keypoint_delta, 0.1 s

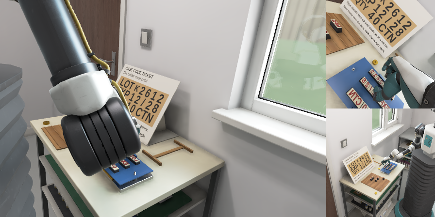R -103 397 707, -2 100 1, 50 1 87, 33, tips 16 12 115, 16 76 109, 6 44 74, -10 40 66, -22 39 60. Base. Camera 458, 4 33 94, 99 -11 0

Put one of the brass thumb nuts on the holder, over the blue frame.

R507509528518500498486500500t500505493i501498499m500500501r500500499l500500500 B500500500
